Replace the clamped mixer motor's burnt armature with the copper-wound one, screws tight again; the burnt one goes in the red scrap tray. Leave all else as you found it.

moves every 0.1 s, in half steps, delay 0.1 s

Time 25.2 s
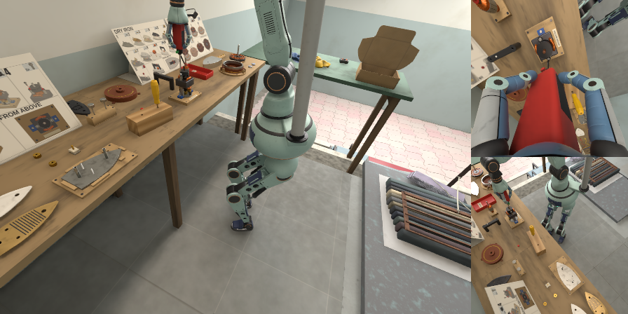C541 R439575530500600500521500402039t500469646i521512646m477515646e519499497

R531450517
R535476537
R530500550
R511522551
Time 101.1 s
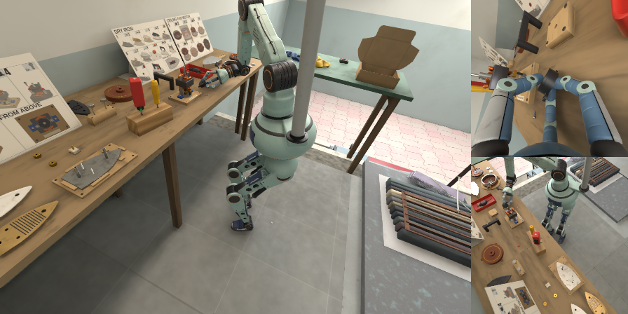C541 R465640575412538472536593511013t500479647i508508642m491508643e518536560

Rt500498500i503501500m497501500
Rt500498500m497501501
Ri502501501m497501501
Rt500498500i507503502m491503502
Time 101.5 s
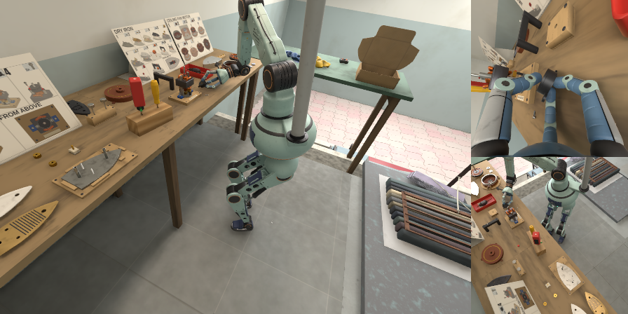C541 R465640575412538472536593511018t500477646i510509642m489509643e518536560

Ri509503503m491503502
Ri509503503
Rt500498500i507503502m494502501
Rt500497500i506502501m496502501
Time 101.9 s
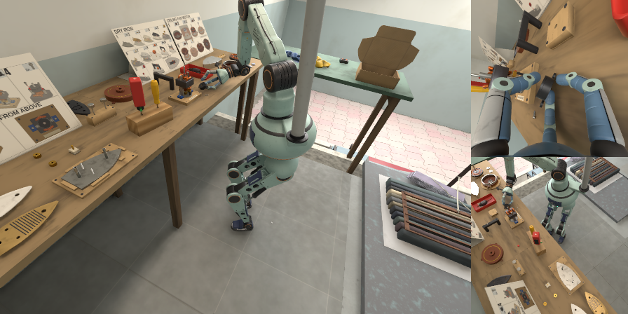C541 R465640575412538472536593511030t500475646i518511645m480512646e518536560

R500498500i504502501
hold
Rt500497500i503502500m497501500
hold
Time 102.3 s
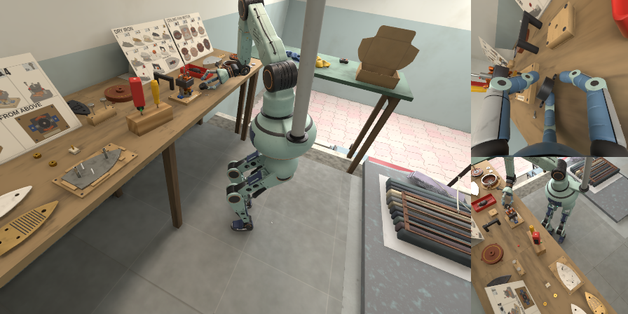C541 R465640575412538472536593511039t500472646i524514646m477514647e518536559

hold
hold
Rt500497500i503501500m497501500
hold
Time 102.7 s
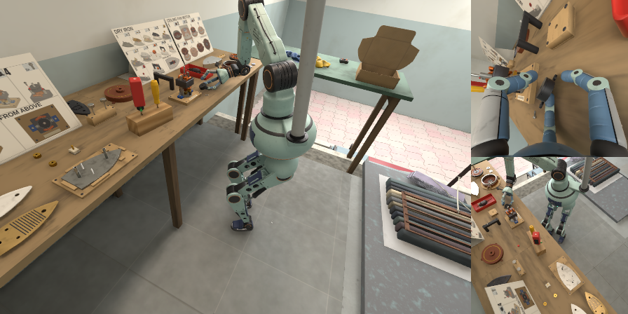C541 R465640575412538472536593511044t500470646i526515646m474515646e518536559

hold
Ri501501500
Rt500498500i503502500m497501500
Rt500498500
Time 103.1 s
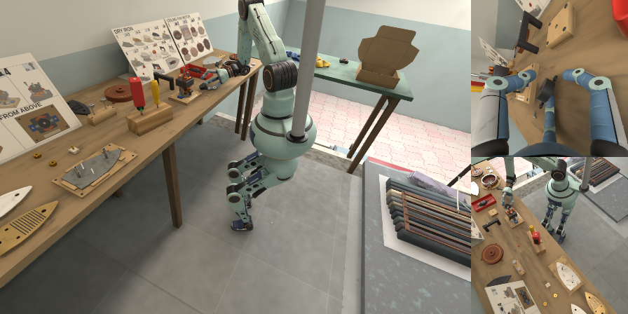C541 R465640575412538472536593511050t500467646i528516646m472517647e518536559

Rt500497500
Rt500496500i503502500m497502500
Rt500497500m497502500
hold
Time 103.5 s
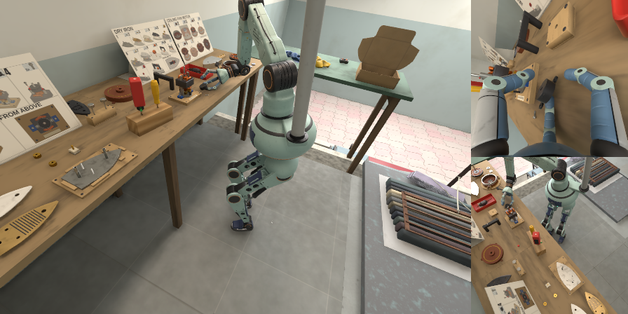C541 R465640575412538472536593511057t500463647i532518646m468519647e518536559

Rt500498500i502501500m496502500
Rt500497500i502501500m496502500
R500498500m496502500
Rm497502500
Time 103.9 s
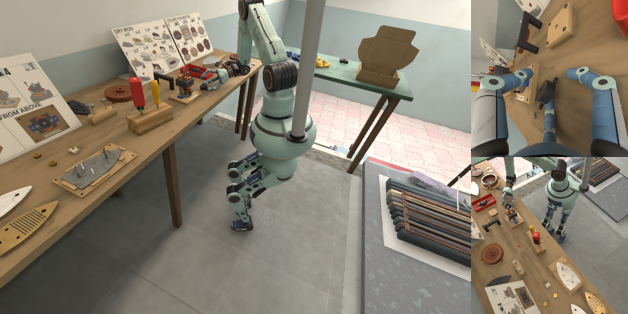C541 R465640575412538472536593511063t500460647i534519646m465520647e518535559

hold
hold
hold
hold
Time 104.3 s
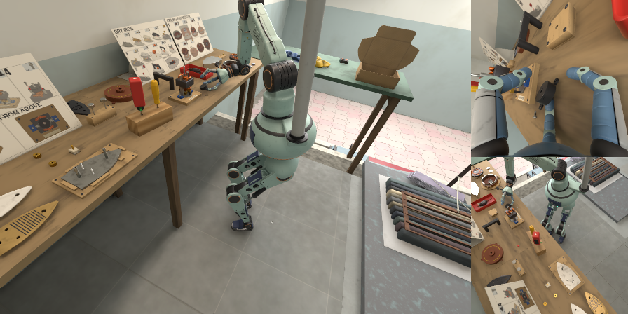C541 R465640575412538472536593511065t500459647i534520646m464521647e518535559

R500500500502500496500
R497500499504500488500m500501500
R493498497507500478500
R492498496510500469500m501501500
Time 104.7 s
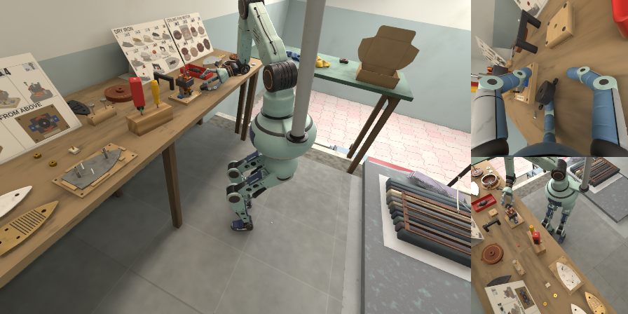C541 R465640575413542473540591512065t500459647i534520646m463521647e518533558

R492498496513500462500
R491498497513500459500m501500500
R489500495512500458500
R489500495511500460500
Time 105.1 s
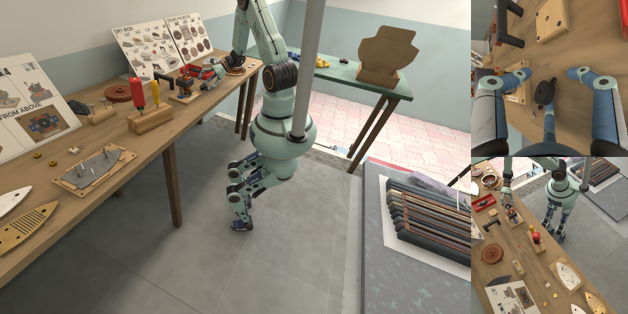C541 R463640574430568478565573520065t500459647i534520646m465520646e514521544

R491500497513500459500
R491502497513500459500
R491504497513500459500
R491504497513500459500
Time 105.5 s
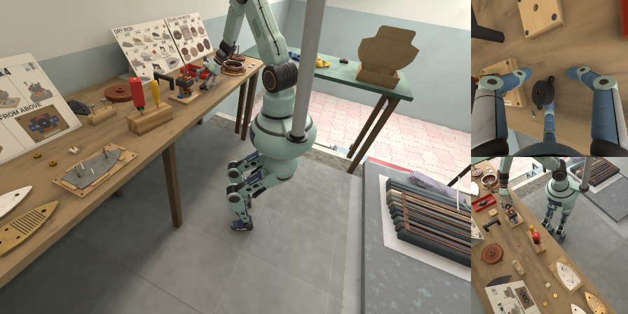C541 R462641574451585484582552525064t500459647i534519646m465520646e511517536

R491504497512500458500i501501500m499502500
R492506496512500458500
R493506497513500459500
R494506499512500465500m500499500
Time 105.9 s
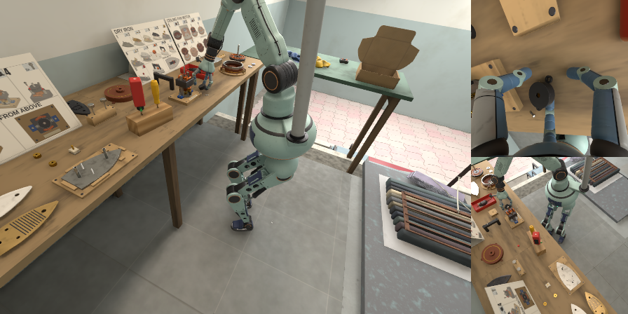C541 R461642573482598494594519529065t500459647i535519646m465521646e504517528

R497504499509500474500
R499504498505500482500t500496500i504503500m497501500
R500502500503500491500
hold
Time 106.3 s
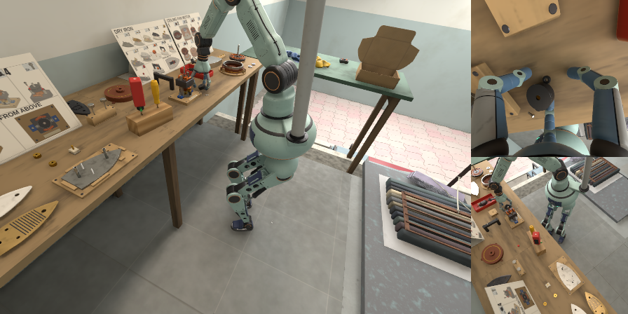C541 R460643573500600499595501530068t500458647i537521646m464521646e501519527

Rm498501500
Rt500495500i504502500m496502500
Rm496502500
hold
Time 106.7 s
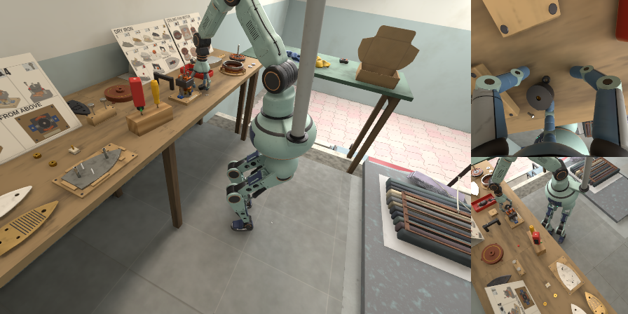C541 R460643573500600500595500530075t500455646i539523646m461523646e501519527

hold
hold
hold
R500500493500496500500t500505500i495498500m504497500
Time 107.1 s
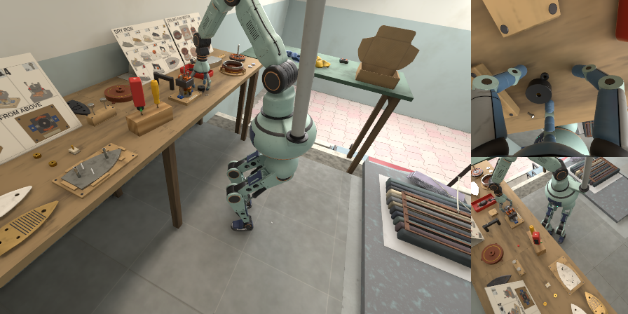C541 R460643573500600500595500530081t500451646i542524646m458524646e501519527

R501498487500492500500
R501498480500486500500t500505500m504498500
R500498476500482500500t500505500i496497500m504498500
R500498476500484500500t500505500i496497500m504498500
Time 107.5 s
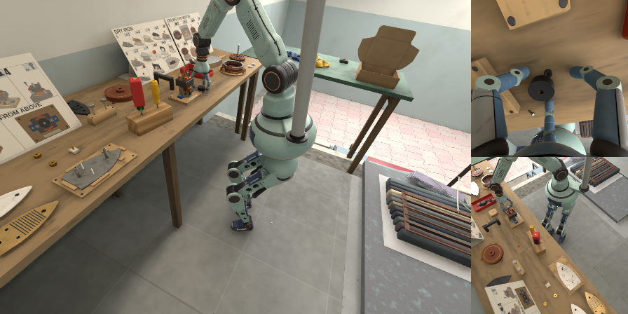C541 R461643570500600500593500537072t500456647i538522646m462522646e501517524

R500498483500488500500t500501500i500499500m501500500
Rt500504499i494497499m506497499
Rt500502500i498499500m502499500
Rt500505499i494497499m506496499
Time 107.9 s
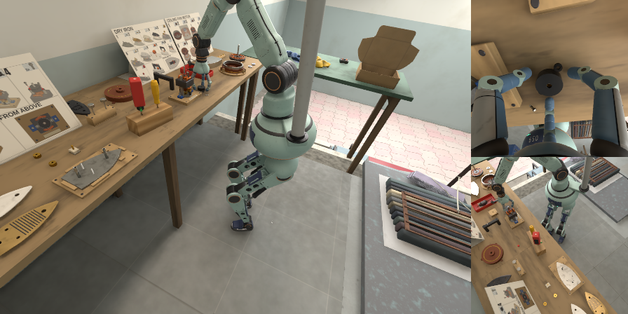C541 R461642567500600500590500544063t500460646i534520646m466520646e501517523

Rt500503501i497498501m503498501
Rt500504501i497498501m503498501
Rt500504501i497498501m503498501
Rt500505500i496498500m504498500
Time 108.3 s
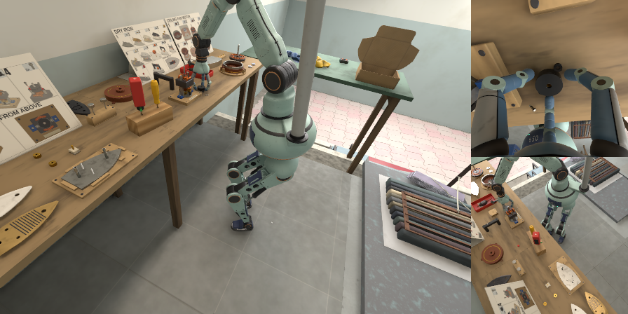C541 R461643567500600500590500544055t500464647i531518646m469518647e501517523

Rt500506500i496497500m505497500
Rt500506500i496497500m505497500
Rt500506500i496498500m505497500
Rt500501500i495498500m501500500
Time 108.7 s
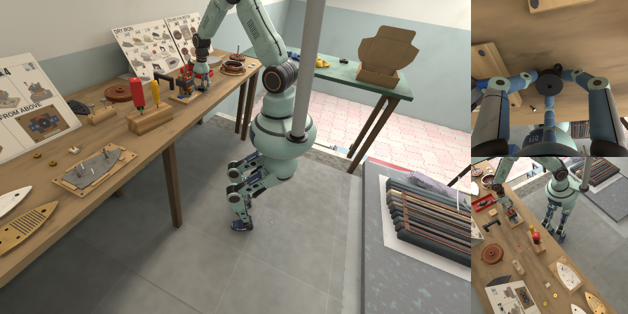C541 R461643567500600500590500544043t500471647i526515647m474515647e501517523

Rt500504499i497498499m504498499
Rt500510496i490494496m512493495
Rt500513495i486492494m516490493
hold
R499500498
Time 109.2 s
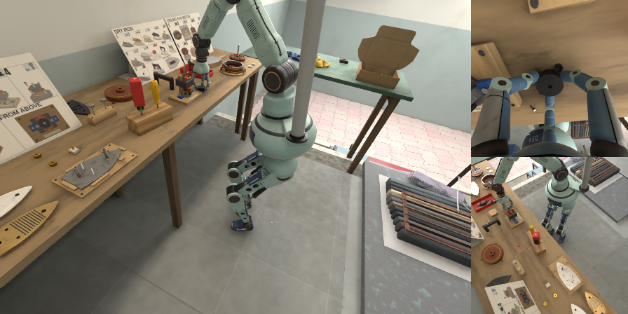C541 R461643567500600500590500544040t500473647i524514646m475515647e501517523

Rt500512496i486492494
R500500500t500514495i484491493m517489492
Rt500515494i482490492m519488491
Rt500516494i481489491m520487491
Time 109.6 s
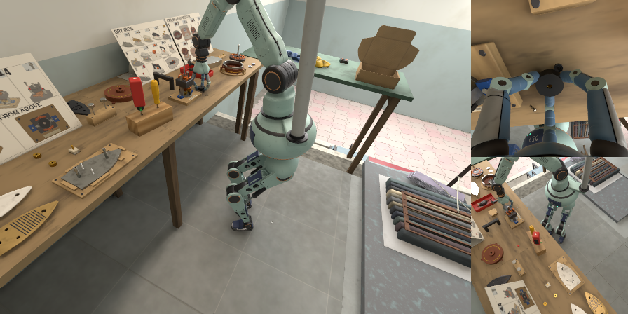C541 R461643567500600500590500544040t500473647i524514646m475515647e501517523

R500494500
R500482500
R500466500t500511496i487493495m513490494
R500452500
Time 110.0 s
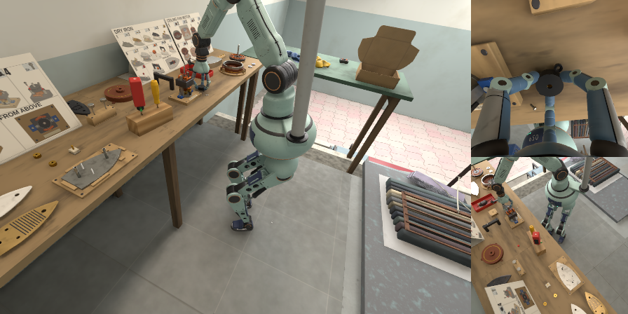C541 R461641567500600500590500544039t500473647i524513646m476515646e502516522

R500438500500492500500
R500428500500480500500t500513495i485492493m516489493
R500422500500468500500t500514495i483491493m518488492
R499416498499456498500t500516494i481490492m520487491
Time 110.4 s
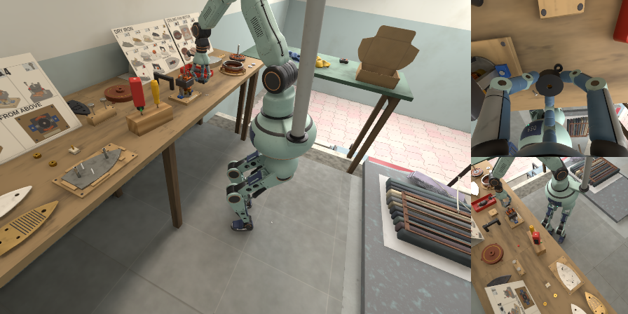C541 R461628567500600500586500550040t500473647i524514646m475515647e507510518

R497418495499452498500
R495422493500450500500
R495424493500448500500
R494426492498448501500
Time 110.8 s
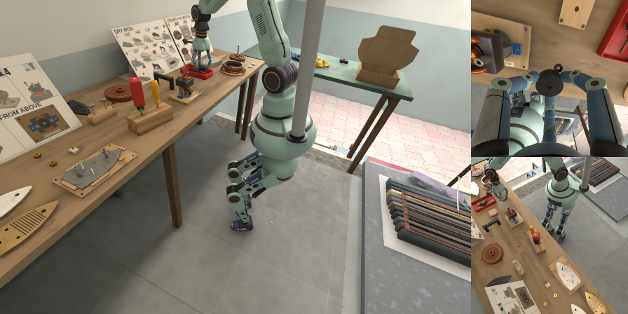C541 R460608566500600500560500580039t500473647i523514646m475515647e515504511

R493430486497450499500
R487430482499450498500
R484434477500448500500
R483438473500450500500
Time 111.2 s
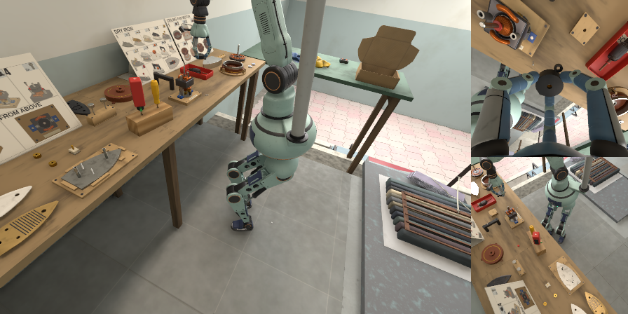C541 R458594563500600500529500596039t500473647i523514646m475515647e518502508

R480446465500450500500
R473454453500450500500
R467468445500450500500i482489492
R463486440498450501500
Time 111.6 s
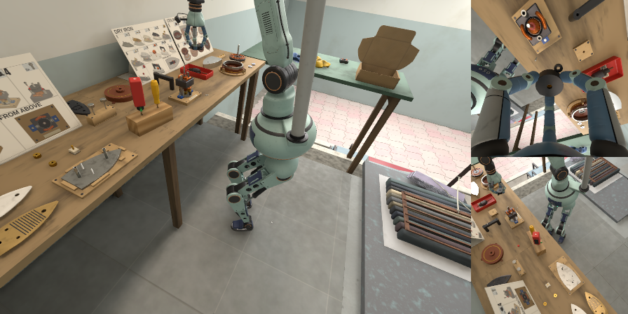C541 R452581554500600500486500599039t500473647i523514646m475515647e520500502

R463510440497450499500
R465534442500450500500
R471552452500452500500
R480562465498456501500
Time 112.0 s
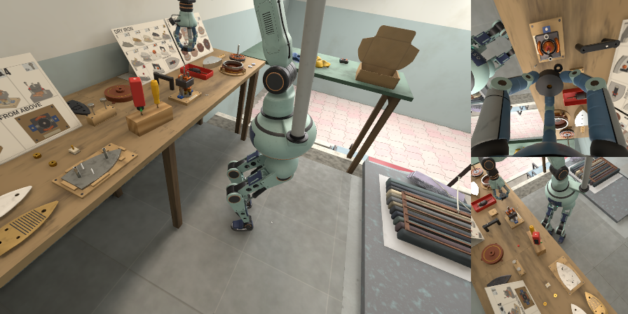C541 R445584542500600500454500589039t500473647i524513646m475514647e519500500

R489556481498464501500
R494542492498476501500
R498524497500488500500
hold
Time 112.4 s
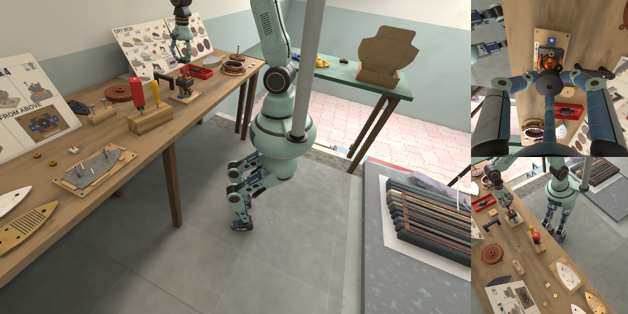C541 R442596537500600500431501572039t500473647i524513646m475515647e514502501

hold
R500500500498500501500
hold
hold
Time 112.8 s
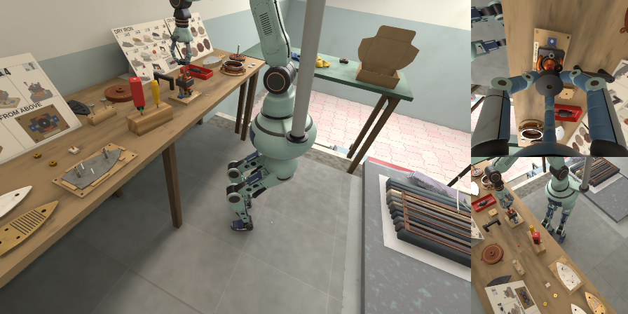C541 R442597537500600500430500571039t500473647i524513646m475515647e514502501

hold
hold
R501508497i482489491m519486491
R501518497
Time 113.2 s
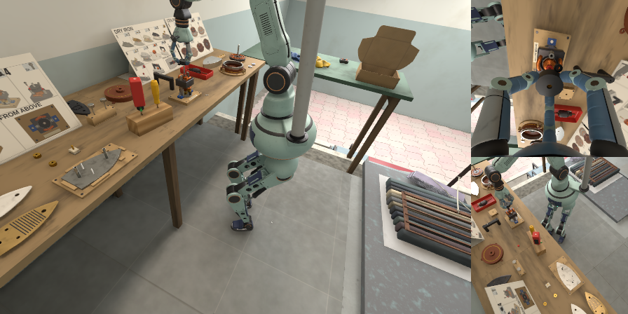C541 R442597537500600499430501571039t500473647i524513646m475515647e514502501

R499522498
R499522498
R500526500
R500530500
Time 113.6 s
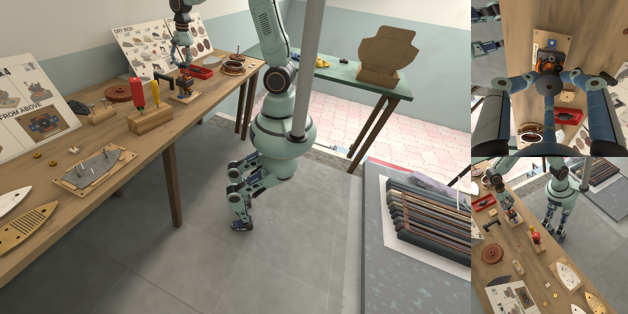C541 R442601536500600499430501571039t500472647i523513646m475514647e513503501

R500528500
R500524500
R500522500
R500516500
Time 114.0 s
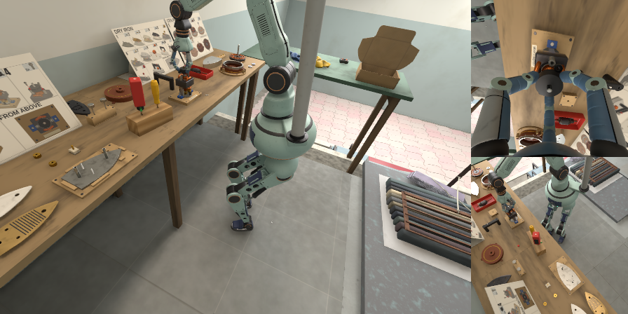C541 R442607536500600499430501571039t500472647i523513646m475514647e511504502

R500508500
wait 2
Rt500508497i491494496m510493496
Rt500500501i499500500m501500500
Rt500498500i502501500m498501500
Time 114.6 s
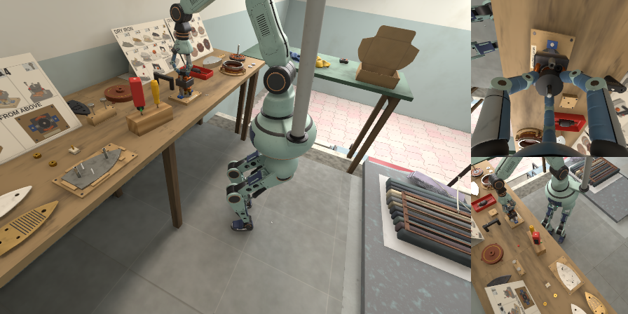C541 R442609536500600499430500571040t500472647i524513646m475514646e510505502

Rt500496500i503502500m496502500
Rt500493499i506504500m494503500
Rt500493499i506504500m494503500
Rt500496500i504503500m497502500
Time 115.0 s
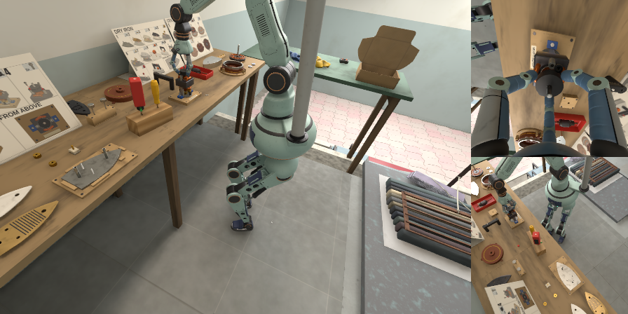C541 R442610536500600499430501571048t500468647i527515646m471516647e510505502

Ri502501500
R500494500m501500500
R500482500
R500462500
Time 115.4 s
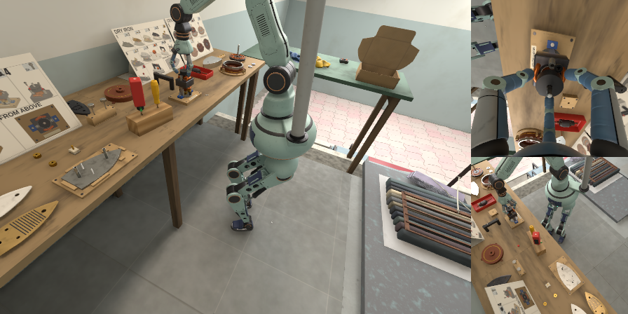C541 R442609536500600499430501571056t500464647i531518646m468518647e510504502

R500440500
R508428504500492500500t500488500i511506500m490506500
R518424509500480500500t500483500i515509500m485508500
R535440515500468500500
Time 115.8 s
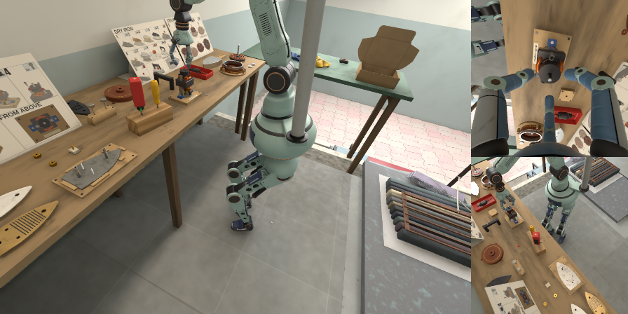C541 R443597537500600499428500570059t500462647i532519646m468519647e515502500

R556466524500456500500
R565492530500450500500
R565512530502450499500m499501500
R564526529502448499500
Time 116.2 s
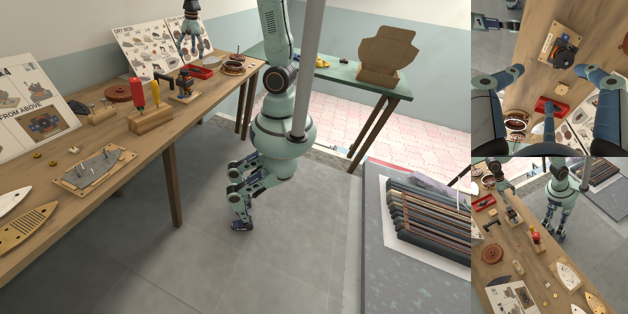C541 R455589542499600499409499541089t500447647i546527646m454526647e525497498

R562534530502448499500
R559534529500452500500
R558532528500456500500
R550526523502464499500
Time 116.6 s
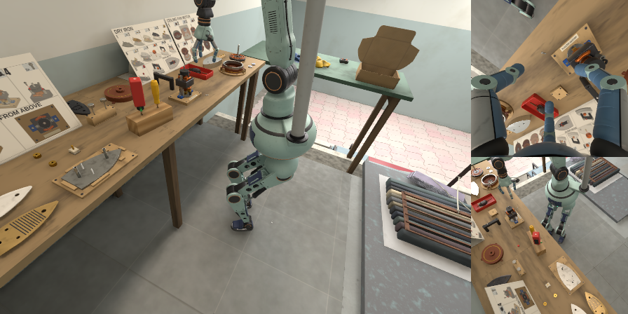C541 R467595548499600499400499508090t500447647i546527646m454526647e528496497

R535514515502476499500
R522506507501486497500
R508502504
hold
